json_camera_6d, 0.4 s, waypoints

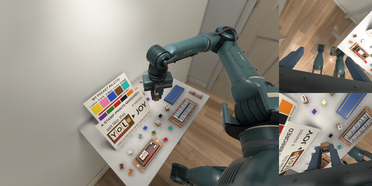R 76 16 577, 7 63 77, 99 -15 3, 21. L -97 303 244, 8 63 77, 26 -76 59, 110. Base. Camera 623, -8 -63 -77
{"right": {"position": [0.076, 0.016, 0.577], "rotation": [-0.129, -0.760, 0.638, 0.989, -0.145, 0.026], "gripper": 0.021}, "left": {"position": [-0.097, 0.303, 0.244], "rotation": [-0.961, -0.154, 0.230, 0.264, -0.759, 0.595], "gripper": 0.110}, "base": [0.000, 0.000, 0.000]}

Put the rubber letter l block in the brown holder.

{"right": {"position": [0.056, 0.028, 0.495], "rotation": [-0.769, -0.453, 0.451, 0.635, -0.624, 0.456], "gripper": 0.000}, "left": {"position": [-0.097, 0.302, 0.244], "rotation": [-0.961, -0.154, 0.230, 0.264, -0.760, 0.594], "gripper": 0.110}, "base": [0.000, 0.000, 0.000]}
